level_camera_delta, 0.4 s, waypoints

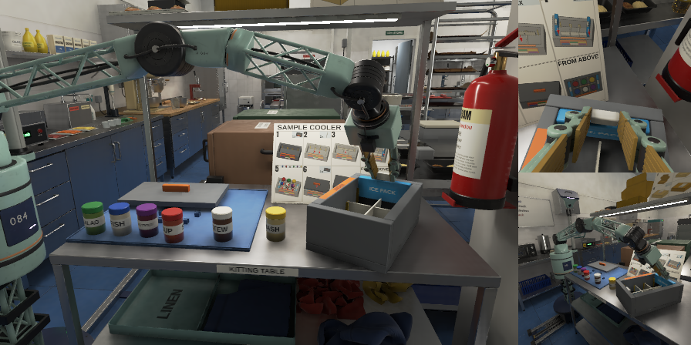R 367 285 963, 38 76 52, 81 -1 -58, 43. Base. Camera 1302, 0 28 96, 100 2 0

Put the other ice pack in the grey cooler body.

R500536499500500500488 B500500500
